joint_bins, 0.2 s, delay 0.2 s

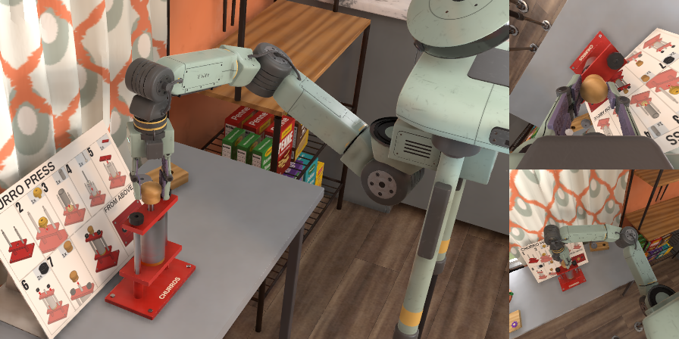R joints 9 115 -79 83 -66 103 127, 647 318 261, 0 0 -100, 74 67 0, 41. Torso joints 574. Base. Camera -10 1414 1147, 31 -78 -55, -91 -41 7

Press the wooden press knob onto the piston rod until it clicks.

128 128 128 128 128 128 128 124 128 128 128 128
